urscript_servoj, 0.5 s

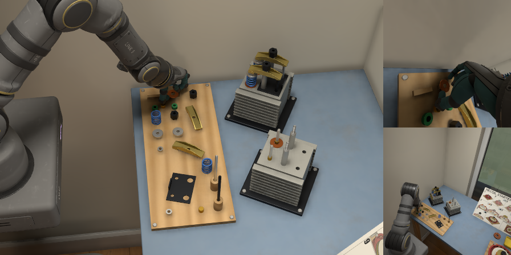R joints -23 43 11 113 2 -12 -13, 434 275 3, 0 0 -100, 76 65 0, 22, tips 14 15 91, 14 63 91, 5 37 62. Torso joints 580. Base. Camera 355 -720 1071, 8 64 -77, 99 -12 0
servoj([-0.4061, 0.7508, 0.1843, 1.9778, 0.0288, -0.2131, -0.2314])
rq_move(185)
set_thumb([0.014, 0.015, 0.091])
set_index([0.014, 0.063, 0.091])
set_middle([0.005, 0.037, 0.062])
set_torso([0.580])
set_base([0.000, 0.000, 0.0000])

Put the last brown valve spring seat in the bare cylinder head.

servoj([-0.4060, 0.7488, 0.1845, 1.9801, 0.0289, -0.2138, -0.2313])
rq_move(216)
set_thumb([0.014, 0.020, 0.091])
set_index([0.015, 0.054, 0.091])
set_middle([0.005, 0.036, 0.061])
